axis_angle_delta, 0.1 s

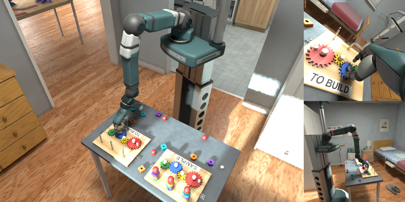R 548 94 77, 0 0 -100, 99 16 0, 26, tips 15 19 124, 15 76 125, 7 44 68. Base. Camera 852 863 1020, -42 -61 -67, -82 57 -2

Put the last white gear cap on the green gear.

position: -2.1 3.4 0.4; rotation: 0.00 0.01 1.00 4.3; gripper: 2.6; thumb: 0.0 0.0 0.0; index: 0.0 -0.1 0.0; middle: -0.1 0.0 0.5
base: 0.0 0.0 0.0
